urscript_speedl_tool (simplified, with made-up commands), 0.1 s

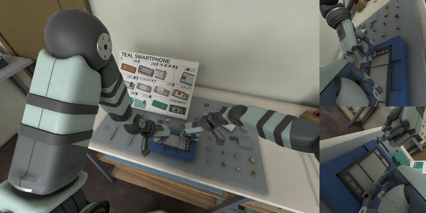R 136 590 328, -2 100 -4, -98 -1 21, 5, tips 15 26 91, 15 52 92, 6 37 61, -9 34 55. L 12 558 297, 1 100 -1, -90 0 -43, 0, tips 18 -37 67, 14 -40 105, 5 -36 62, -8 -33 56. Base. Head 22 48. Camera 643, 0 74 67, 100 0 0

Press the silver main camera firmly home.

right: speedl(in_tool([0.044, -0.147, -0.027, -0.02, -0.08, 0.08]), a=5)
right: rq_move(238)
right: set_thumb([0.000, 0.000, 0.000])
right: set_index([0.002, 0.011, 0.001])
right: set_middle([0.000, 0.000, 0.000])
right: set_ring([0.000, 0.000, 0.000])
left: speedl(in_tool([0.007, -0.027, -0.013, 0.12, -0.02, 0.00]), a=5)
left: rq_move(255)
left: set_thumb([0.000, 0.000, 0.000])
left: set_index([0.000, 0.000, 0.000])
left: set_middle([0.000, 0.000, 0.000])
left: set_ring([0.000, 0.000, 0.000])
set_base([0.000, 0.000, 0.00])
set_head([0.00, 0.00])
